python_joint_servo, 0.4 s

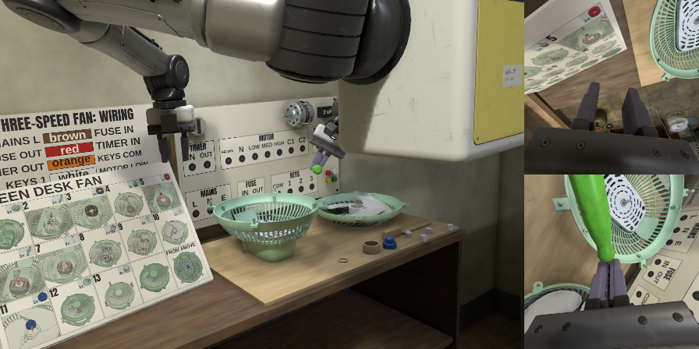R joints 88 58 -111 115 -94 38 -81, 484 -207 211, 22 50 -84, 64 58 51, 3. L joints 108 32 -120 99 104 -68 26, 540 162 293, 0 -1 -100, -56 -83 1, 32. Torso joints 431. Base. Camera -314 591 431, 77 -60 -20, -62 -78 -6
right.servo_j([1.539, 1.016, -1.933, 2.005, -1.644, 0.658, -1.414])
right.gripper.move(0.003)
left.servo_j([1.892, 0.562, -2.098, 1.720, 1.807, -1.187, 0.448])
left.gripper.move(0.032)
torso.move(0.431)
base.move(0.000, 0.000, 0.000)

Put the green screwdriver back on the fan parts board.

right.servo_j([1.581, 0.900, -1.990, 1.858, -1.630, 0.906, -1.779])
right.gripper.move(0.000)
left.servo_j([1.892, 0.564, -2.098, 1.720, 1.804, -1.187, 0.447])
